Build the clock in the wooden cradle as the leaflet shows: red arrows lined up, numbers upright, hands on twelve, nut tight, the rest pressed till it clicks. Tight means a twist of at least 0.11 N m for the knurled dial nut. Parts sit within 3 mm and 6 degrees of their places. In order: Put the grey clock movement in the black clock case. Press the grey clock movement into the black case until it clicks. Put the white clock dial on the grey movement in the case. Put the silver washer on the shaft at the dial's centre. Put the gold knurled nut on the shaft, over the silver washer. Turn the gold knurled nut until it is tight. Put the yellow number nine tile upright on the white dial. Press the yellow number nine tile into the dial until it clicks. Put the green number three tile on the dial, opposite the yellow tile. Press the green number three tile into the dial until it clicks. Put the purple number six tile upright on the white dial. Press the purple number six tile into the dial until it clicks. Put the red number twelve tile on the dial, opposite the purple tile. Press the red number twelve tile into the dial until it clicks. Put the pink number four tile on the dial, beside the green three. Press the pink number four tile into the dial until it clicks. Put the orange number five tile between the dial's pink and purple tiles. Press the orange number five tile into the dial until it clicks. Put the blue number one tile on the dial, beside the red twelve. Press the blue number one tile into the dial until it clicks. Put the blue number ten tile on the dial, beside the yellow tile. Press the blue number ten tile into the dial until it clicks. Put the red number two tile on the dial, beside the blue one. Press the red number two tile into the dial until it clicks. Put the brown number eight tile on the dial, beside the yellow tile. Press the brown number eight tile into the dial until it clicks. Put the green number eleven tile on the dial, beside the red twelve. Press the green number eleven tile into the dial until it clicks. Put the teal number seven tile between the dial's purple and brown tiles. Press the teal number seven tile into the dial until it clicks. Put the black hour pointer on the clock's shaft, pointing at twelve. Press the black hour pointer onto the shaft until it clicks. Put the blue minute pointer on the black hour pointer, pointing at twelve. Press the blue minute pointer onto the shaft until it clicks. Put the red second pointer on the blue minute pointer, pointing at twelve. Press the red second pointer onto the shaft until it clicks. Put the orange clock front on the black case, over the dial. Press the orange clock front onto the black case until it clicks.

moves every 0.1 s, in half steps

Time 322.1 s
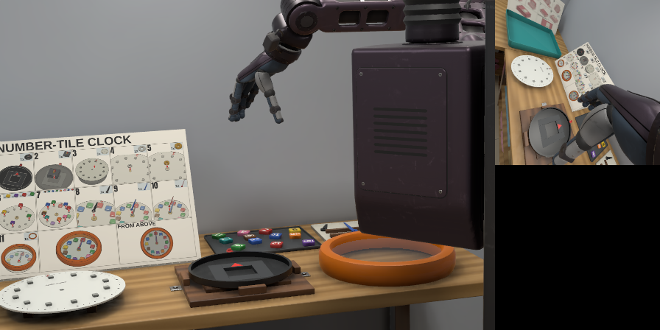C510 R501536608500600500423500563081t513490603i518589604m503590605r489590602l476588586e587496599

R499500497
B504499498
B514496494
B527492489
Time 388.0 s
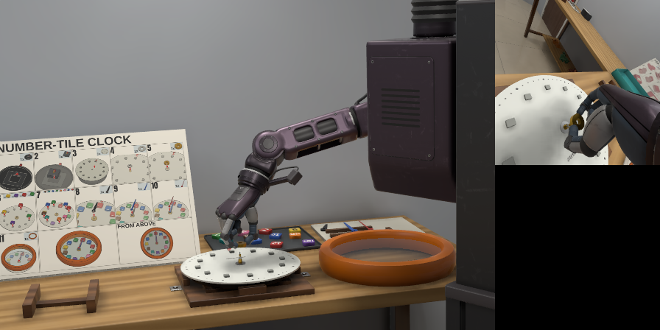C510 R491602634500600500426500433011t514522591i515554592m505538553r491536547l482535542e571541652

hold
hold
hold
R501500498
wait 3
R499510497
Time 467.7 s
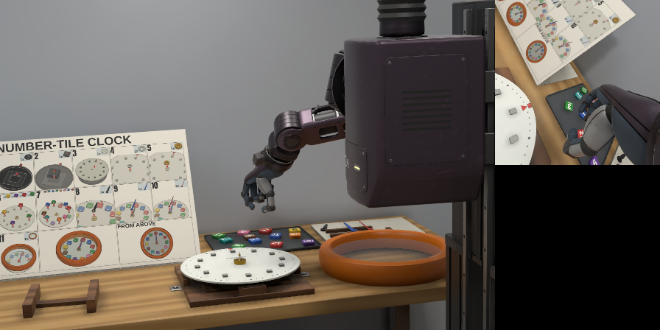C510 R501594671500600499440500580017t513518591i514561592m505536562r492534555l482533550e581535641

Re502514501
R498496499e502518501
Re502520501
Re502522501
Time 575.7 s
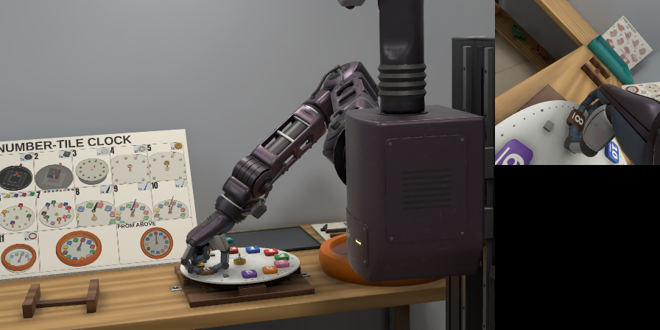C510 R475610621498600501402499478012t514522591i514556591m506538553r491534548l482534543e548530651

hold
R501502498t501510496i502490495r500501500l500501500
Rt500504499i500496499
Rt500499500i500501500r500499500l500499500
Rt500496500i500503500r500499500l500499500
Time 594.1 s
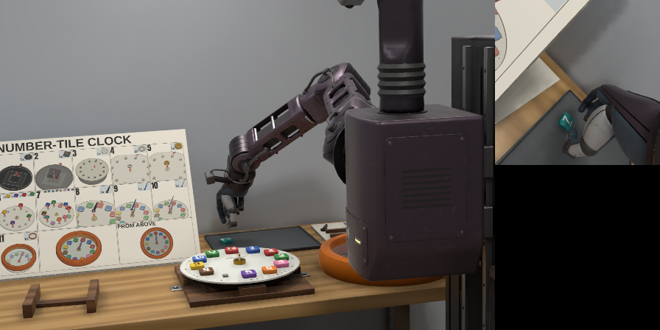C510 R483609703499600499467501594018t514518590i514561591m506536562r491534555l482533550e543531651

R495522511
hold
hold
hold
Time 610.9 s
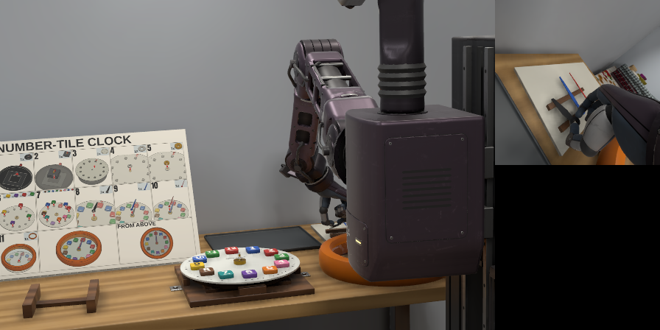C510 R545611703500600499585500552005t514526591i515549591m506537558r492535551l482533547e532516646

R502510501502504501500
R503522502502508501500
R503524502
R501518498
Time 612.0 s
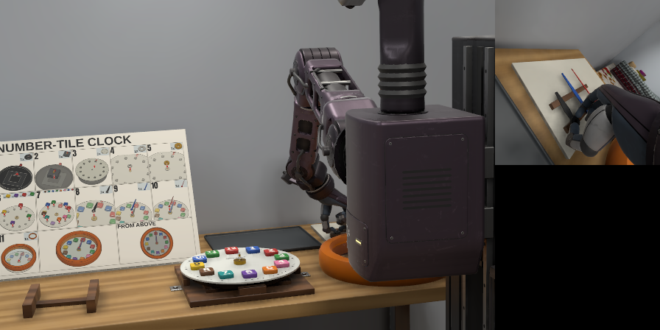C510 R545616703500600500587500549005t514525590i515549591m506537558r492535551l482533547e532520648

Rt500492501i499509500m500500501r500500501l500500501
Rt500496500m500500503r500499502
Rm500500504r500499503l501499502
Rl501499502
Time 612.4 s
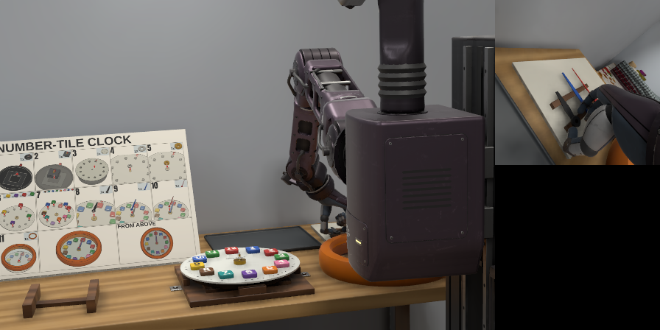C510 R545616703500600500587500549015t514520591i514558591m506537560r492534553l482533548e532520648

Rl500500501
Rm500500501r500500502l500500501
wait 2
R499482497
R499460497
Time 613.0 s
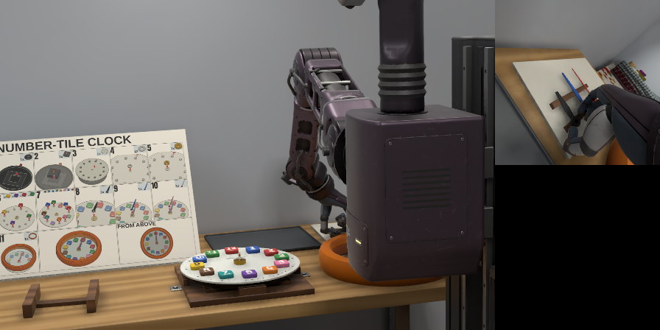C510 R545615703500600500587500549015t514520591i514558591m506537562r492534555l482532550e532520647

R499430494
R499408487
R499396464
R498398440
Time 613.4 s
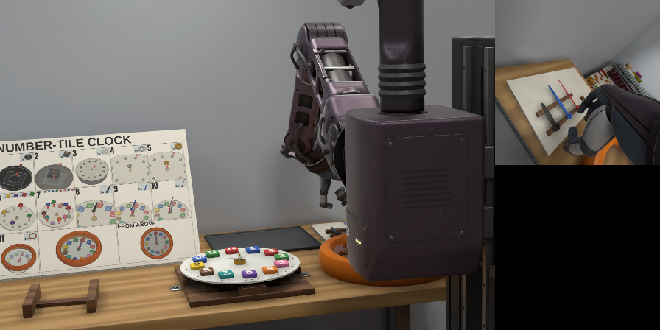C510 R545601702500600500587500549015t514520591i514558591m506537562r492534555l482532550e534506641

R497404422
R496412420
R497432434
R498454454
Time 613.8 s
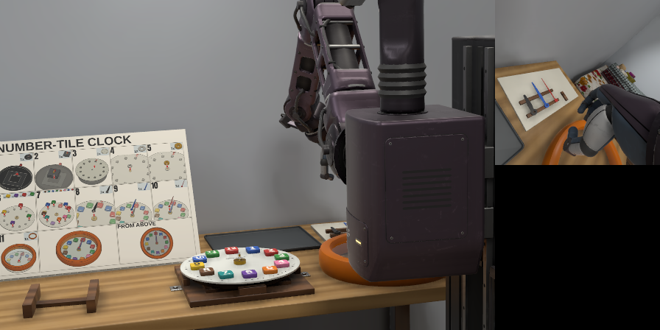C510 R545580686500600501587500549015t514520591i514558591m506537562r492534555l482532550e535489626

R498478477
hold
hold
hold
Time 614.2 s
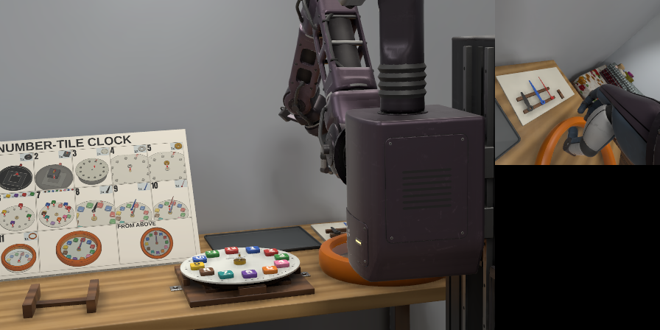C510 R545578683500600500587500549015t514520591i514558591m506537562r492534555l482532550e536486623

hold
Rt500500501i500501502m500500501
Rt500495507i500507509m499500510
Rt500484513i501519513m498510528
Rt501474511i503524510m499535539
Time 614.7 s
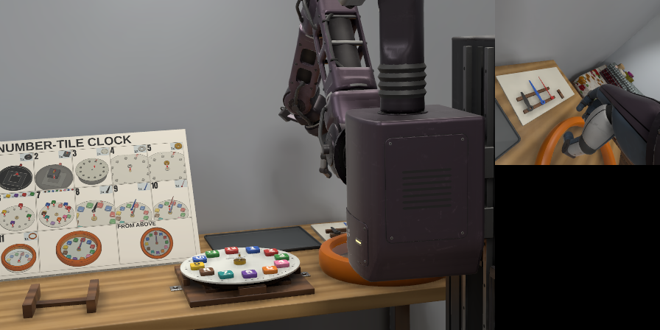C510 R545578683500600500587500549033t514510601i514572603m504540582r492534555l482532550e536486624

Rt499476506i506522504m500547531
Rm501541515
Rt498493499m502524502
hold
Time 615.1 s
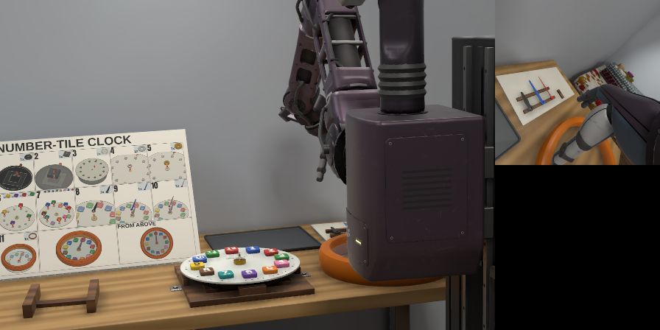C510 R545578683500600500587500549081t513491604i520589604m505586606r492534555l482532550e536486624

hold
Rm500501500
B498499497
B493498487
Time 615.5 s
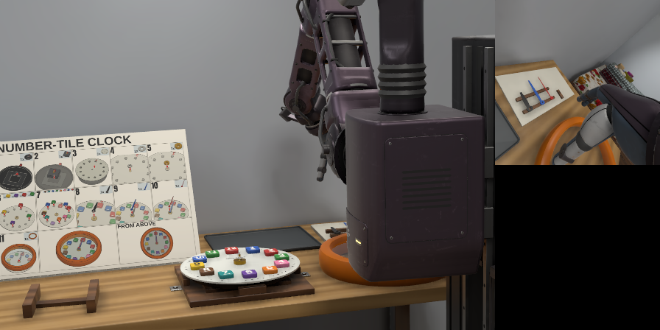C510 R546578683500600500588500548081t512489603i520589604m506589605r492534555l482532550e537486624

R501500498 B485496472
B477493457
B470491445
B465490435
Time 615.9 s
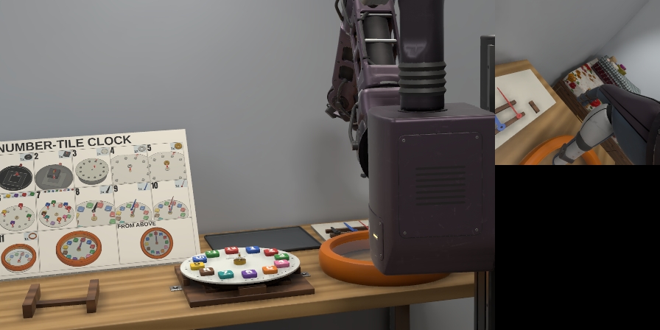C510 R575578689500600500593500536081t512489603i520589604m506589605r492534555l482532550e555486630

B462490429
B460490426
B460490426
B461489426
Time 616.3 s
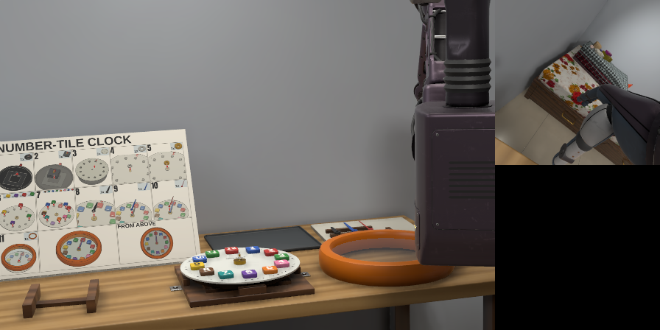C510 R624578688500600500599500515081t512489603i520589604m506589605r492534555l482532550e590486635

B464490432
B469491443
B475493455
B483495467
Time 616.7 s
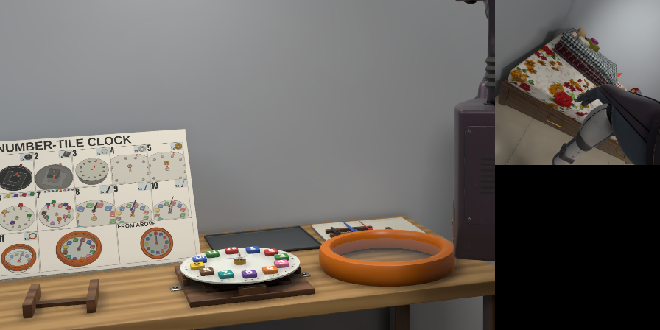C510 R660578681500600500600500500081t512489603i520589604m506589605r492534555l482532550e620486634

B491498482
hold
hold
hold
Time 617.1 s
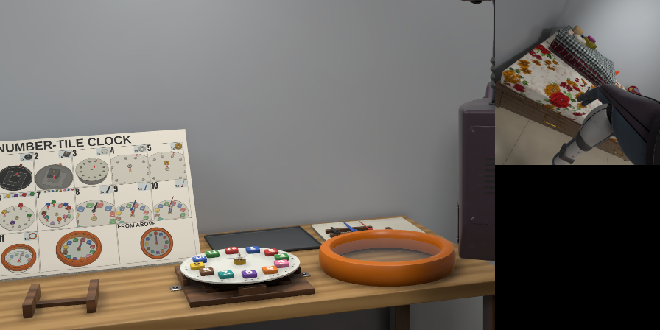C510 R663578680500600500600500498081t512489603i520589604m506589605r492534555l482532550e625486633

hold
hold
R496500500
R483506504501498506500
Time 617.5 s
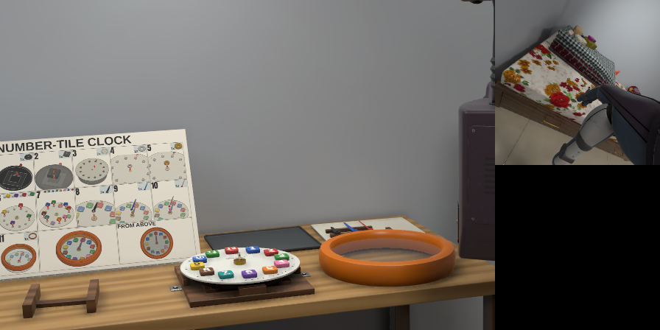C510 R663578680500600500600500498081t512489603i520589604m506589605r492534555l482532550e625486633

R461516513505498515500
R431526523508496529500
R395536531511494542500e525514506
R357546536516496557500e529520511
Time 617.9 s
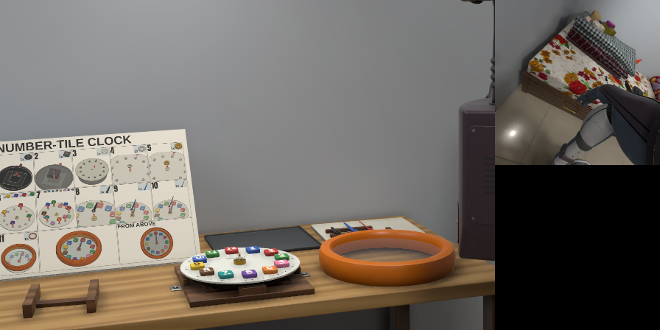C510 R646584685477597506597523502081t512489603i520589604m506589605r492534555l482532550e629488633

R326546537519504571500e537530516
R303540532520512585500e548540521
R288524525518522596500e551550525
R280500520514534606500e550560529
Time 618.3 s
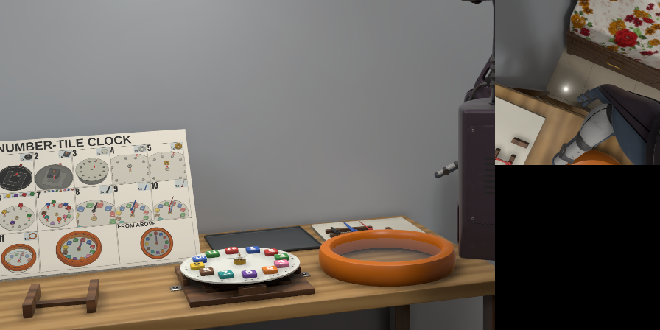C510 R603590693427565523566575499081t512489603i520589604m505589605r492534555l482532550e636495637

R284472518507546609500e548570533
R298442517497554609500e543578537
R317420513485562611500
R343406505471568607500
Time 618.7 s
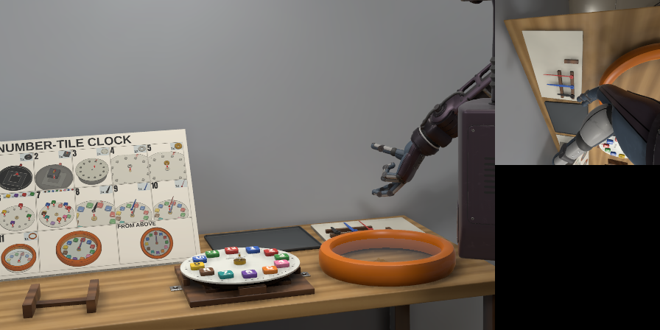C510 R563576697417503556492598482081t512489603i520589604m505589605r492534555l482532550e644509645

R372404497456568600500e515592540
R398412486444566590500e508596540
R423430473432562575500e493596541
R446456462422556557500e482580536
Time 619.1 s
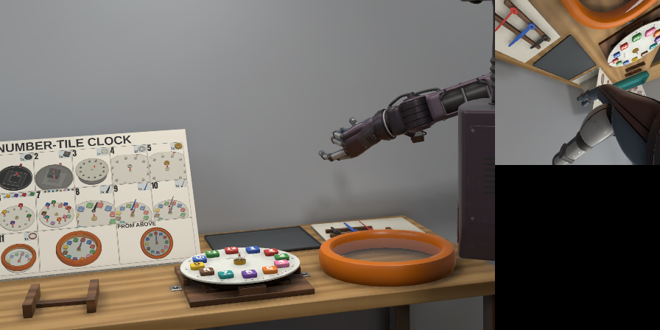C510 R545559695455496589429562467081t512489603i520589604m505589605r492534555l482532550e644527653

R472488461417546538500e479560527
R499520468417540519500e485540517
R520544479418536507500e493524507
R533556485417534500500e502512501
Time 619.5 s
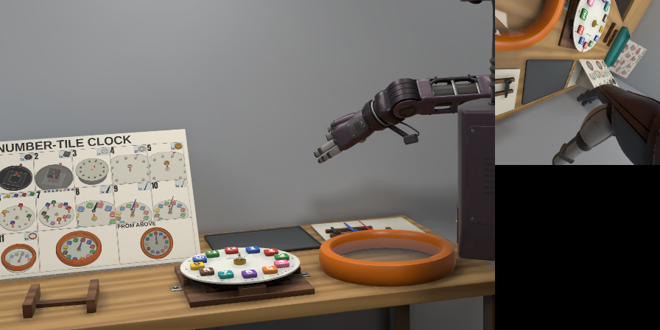C510 R547566690479545587412530463081t512489603i520589604m505589605r492534555l482532550e641536657

R536554485420532499500e507504497
R532544475423530499500e507502497
R526532469429526500500e507502497
R521520466432522502500e507504497
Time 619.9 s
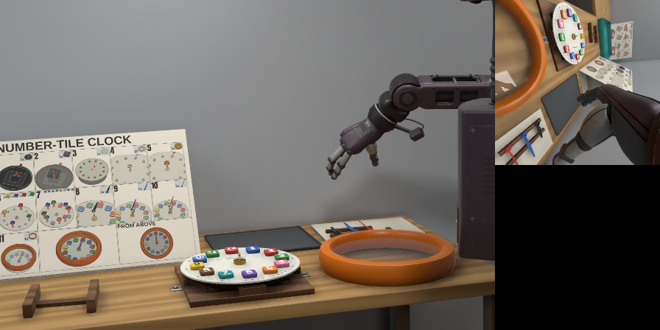C510 R554576684494584554405512470081t512489603i520589604m505589605r492534555l482532550e642537656

R516512463437520503500
R511504464444516503500
R507498467450514504500
R503492469457512504500
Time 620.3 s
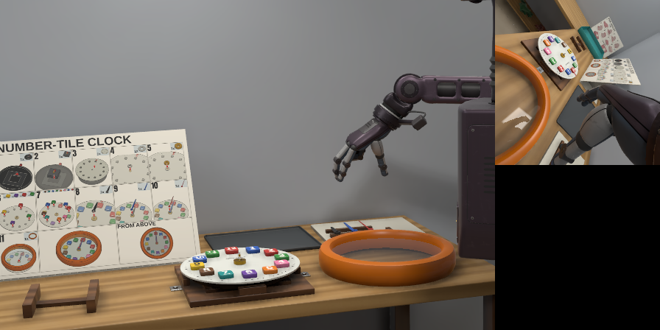C510 R556577677495597522402500478081t512489603i520589604m505589605r492534555l482532550e643537656

R503490473465508504500
R500490481472506504500
R500492486479504503500
R499494490487502501500
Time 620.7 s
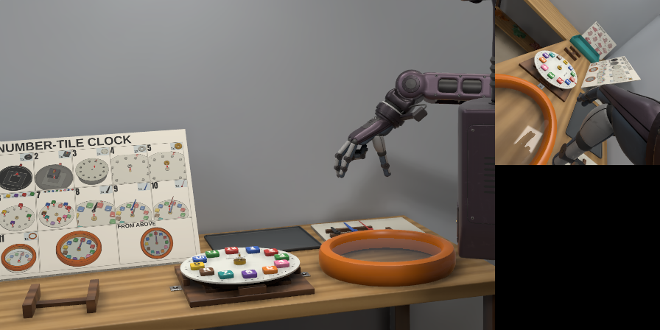C510 R557575672493600500401493484081t512489603i520589604m505589605r492534555l482532550e644537655

hold
hold
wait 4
R498502499
hold
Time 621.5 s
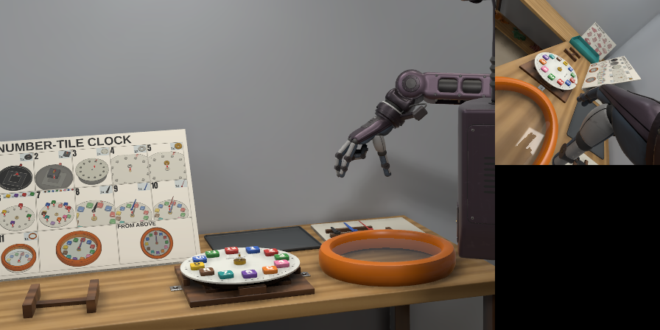C510 R557575672493600499401493484081t512489603i520589604m505589605r492534555l482532550e644537655

hold
hold
R495506508t500509501i500488501m500490500
R491518522t500512501i500485501m500488500
R483534546t500513501i500487500m500488500
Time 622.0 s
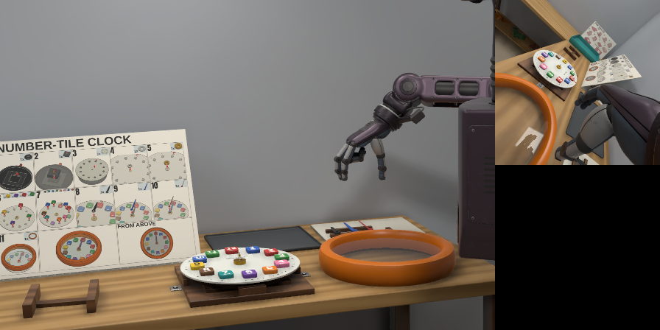C510 R556578675493600499402493484067t513499604i520576605m505580605r492534555l482532550e643538656

R476546565t500512500i500489500m500488500
R470556578t500512500i500488500m500488500
R469560582t500512500i500488500m500488500
R471562581t500512500i500488500m500488500
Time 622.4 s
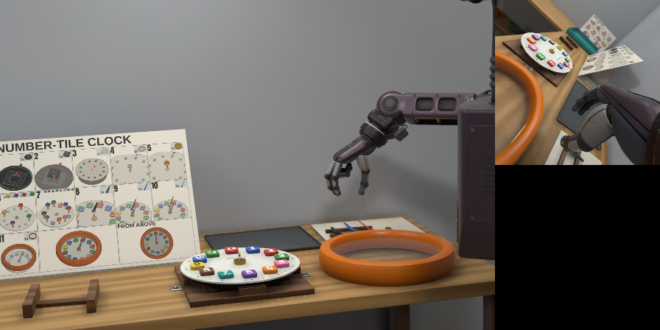C510 R550589691493600498402493484039t512513605i520563605m505565605r492534555l482532550e632546661

R472566579502502501500t500510500i500495500m500488500
R475570574t500510500i500495500m500495500
R478568564t500503500i500496500m500495500
R484554544t500504500
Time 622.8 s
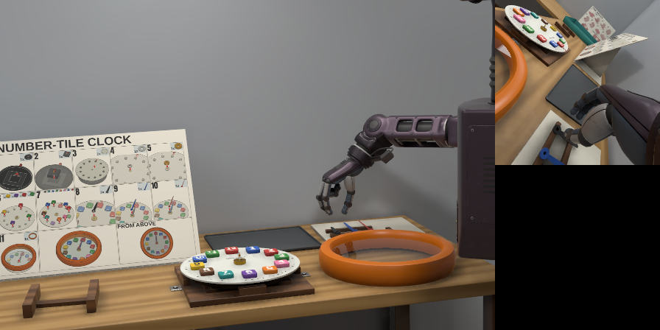C510 R545602704493600498401492485022t512522605i520556605m505557605r492534555l482532550e618555665

R490536527t501511497i499494499m500493498r500500499
R495516511t500502500i500499500m500499500r499500500
Ri500501500
Rr500500501
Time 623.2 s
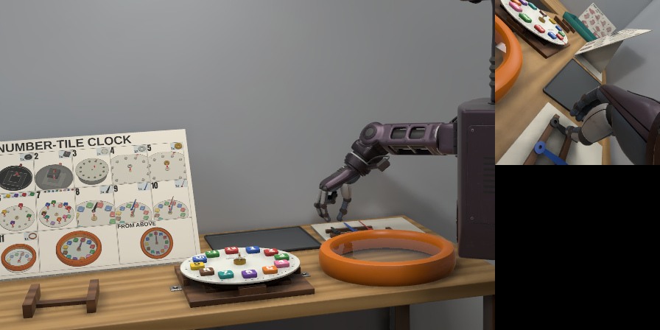C510 R544607708493600499401493485016t512525604i520554605m505554605r491534555l482532550e612559665

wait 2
R501500498
hold
R501508498501502498500
R501518498
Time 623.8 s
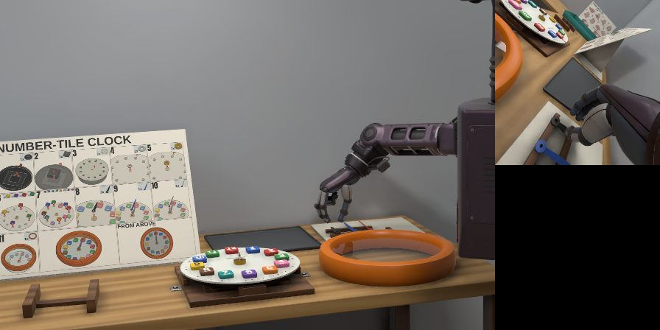C510 R544608708493600499401493486018t512524605i520555605m505554605r492534556l482532550e613559665

R503528499500504500500
R503532499500504500500
R502524497
R499514497
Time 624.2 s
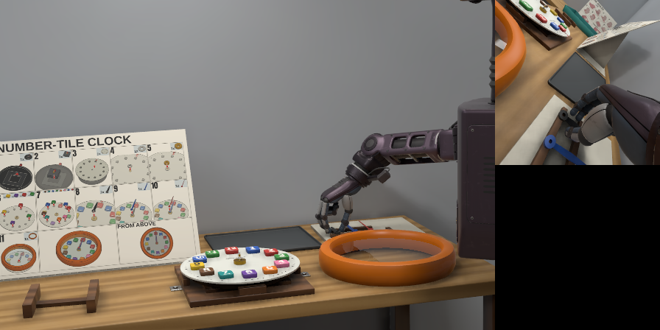C510 R544613708493600499401493487018t512524605i520555605m505554605r492534556l482532550e612561665

hold
R501502498
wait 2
Rt500506500i500495500m500495500
hold
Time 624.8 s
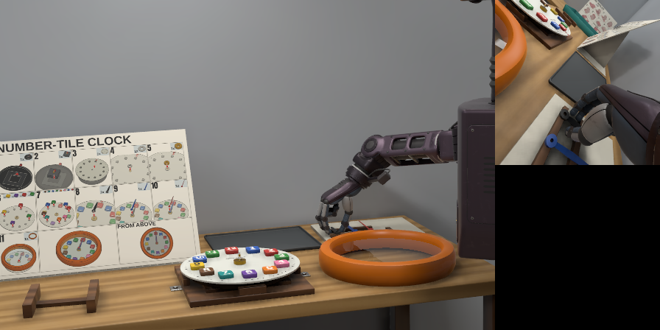C510 R545614709493600499401493487017t512525604i520555605m505554605r492534556l482532550e612561664

Ri500495500m500494500
Rt500505500i500495500m500494500
Rt500501500i500495500m500499500
Rt500503499i500499500m500498499
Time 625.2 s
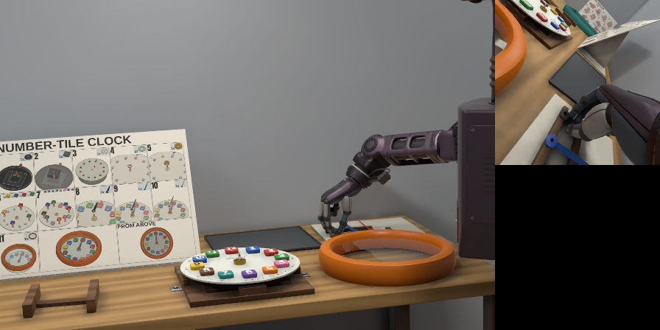C510 R545614709494600499401493487007t512529605i520549606m506549606r492534556l482532550e612561664

R499498497r500500499
R499492497
R499486497l500501499
R499484497
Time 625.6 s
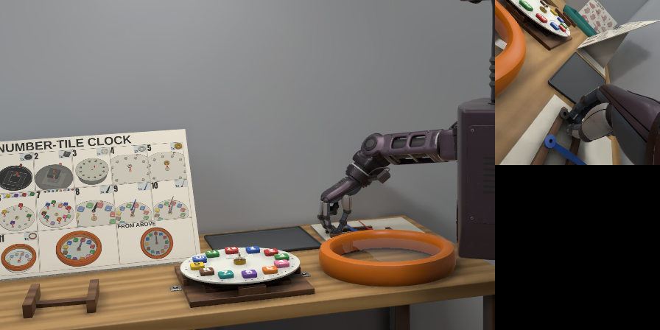C510 R545613708494600499401494487008t512529605i520549606m506549606r492534555l482533549e612561665

R499488497
hold
hold
hold
R498486496
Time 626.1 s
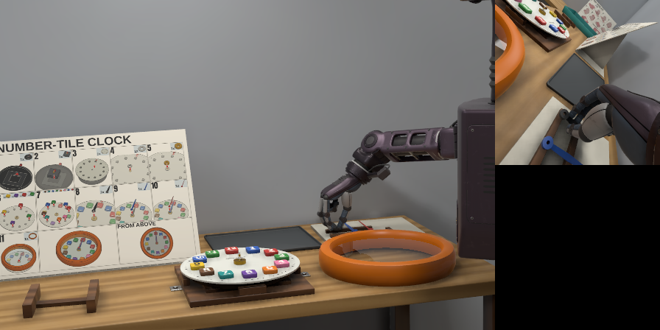C510 R545611708494600499401493487008t512529605i520549606m506549606r492534555l482533549e613560665

R495474490
R487452480
R476438466500498500500
R463436451500496500500e508472503
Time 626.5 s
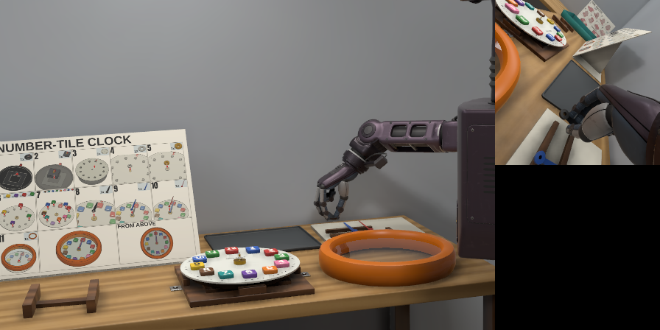C510 R542603705494600499401493487008t512529605i520549606m506549606r492534555l482533549e615557665

R449446435e501478503
R441464425500498500500e494492501
R436484417499498502500
R434494414499496502500
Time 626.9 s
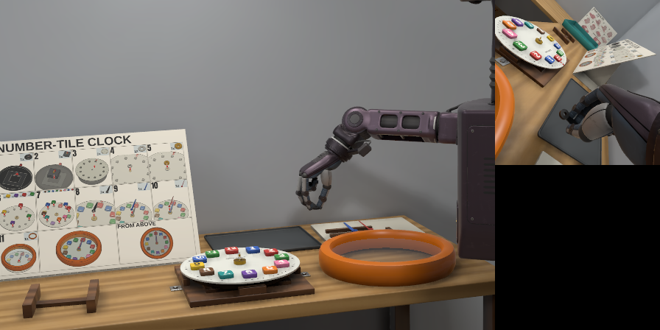C510 R530595690493600499401493485008t512529605i520549606m506549606r492534555l482533549e614555665

R434498414
R434500416500496500500
R434500416
R434498416
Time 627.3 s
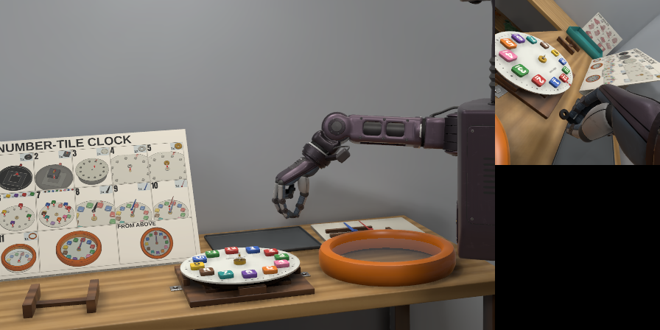C510 R518595676494600499402494483008t512529605i520549606m506549606r492534555l482533549e606557665

R436498415499498502500
R436500415500496500500
R436500415500496500500e439504492
R436500415e432506488
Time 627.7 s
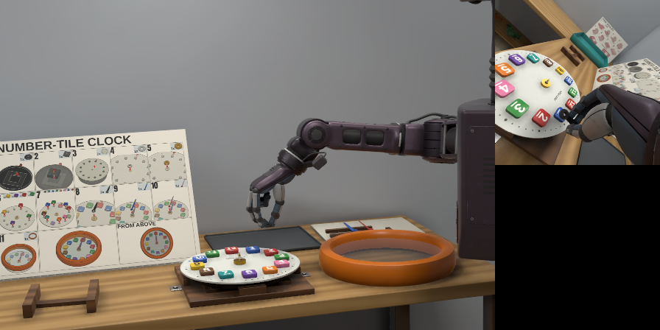C510 R503595656494600499402493481008t512529605i520549606m506549606r492534555l482533549e594559664

R436504417499498502500e434510485
R444512427
R455518441500498500500
R472522461
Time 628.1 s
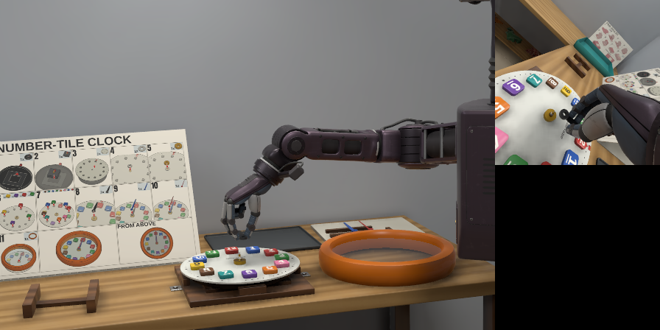C510 R491598641493600498402493480008t512529605i520549606m506549606r492534555l482533549e581562661

R488522481
R498512492
R502504497
hold
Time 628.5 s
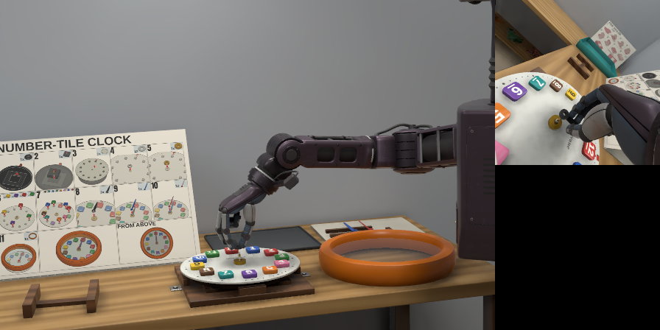C510 R490601639493600498402493480008t512529605i520549606m506549606r492534555l482533549e580563660

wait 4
R501498498
hold
hold
R501498498502496501500
R503500499504492500500
R503502499504490500500
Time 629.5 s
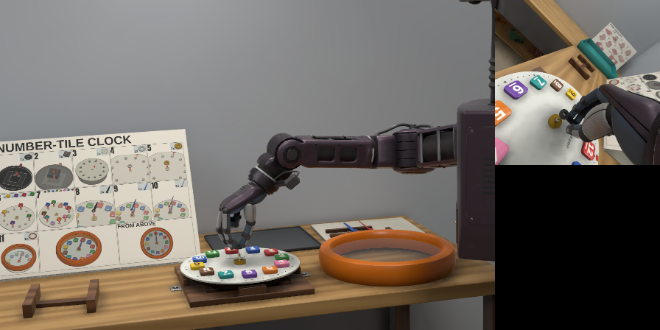C510 R490601639493600499403493477008t512529605i520549606m506549606r492534555l482533549e580563660

R503504499504490500500
R501504498
R501506498
R499508497
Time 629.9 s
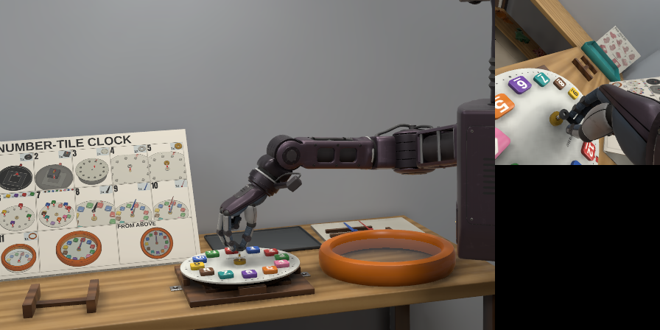C510 R490602640493600501404494472008t512529605i520549606m506549606r492534555l482533549e580564660

R499508497
R499506497
R502506497
R504504498
